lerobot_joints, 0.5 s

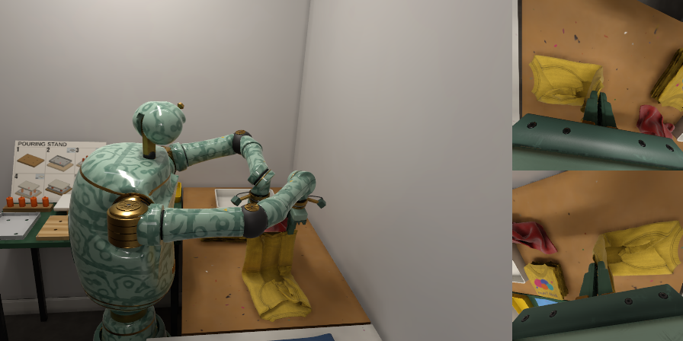R joints 98 -2 -83 57 -116 102 15, 548 84 202, -5 25 -97, 21 -94 -26, 4. L joints 112 22 -99 107 135 -105 127, 424 66 201, -3 7 -100, -18 98 7, 4. Torso joints 298. Base. Camera 316 -1179 878, 7 94 -34, 100 -5 7
{"right_j1.pos": 98.2, "right_j2.pos": -2.4, "right_j3.pos": -83.0, "right_j4.pos": 56.9, "right_j5.pos": -115.9, "right_j6.pos": 101.7, "right_j7.pos": 15.1, "right_grip.pos": 3, "left_j1.pos": 112.1, "left_j2.pos": 22.1, "left_j3.pos": -99.2, "left_j4.pos": 107.3, "left_j5.pos": 134.8, "left_j6.pos": -104.9, "left_j7.pos": 126.8, "left_grip.pos": 3, "t1.pos": 298.3, "forward.pos": 0.0, "left.pos": 0.0, "turn_left.pos": 0.0}

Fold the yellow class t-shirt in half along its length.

{"right_j1.pos": 97.8, "right_j2.pos": 5.0, "right_j3.pos": -83.3, "right_j4.pos": 62.1, "right_j5.pos": -114.9, "right_j6.pos": 101.9, "right_j7.pos": 12.8, "right_grip.pos": 0, "left_j1.pos": 112.9, "left_j2.pos": 10.3, "left_j3.pos": -101.4, "left_j4.pos": 95.9, "left_j5.pos": 138.9, "left_j6.pos": -107.2, "left_j7.pos": 127.4, "left_grip.pos": 0, "t1.pos": 298.2, "forward.pos": 0.0, "left.pos": 0.0, "turn_left.pos": 0.0}
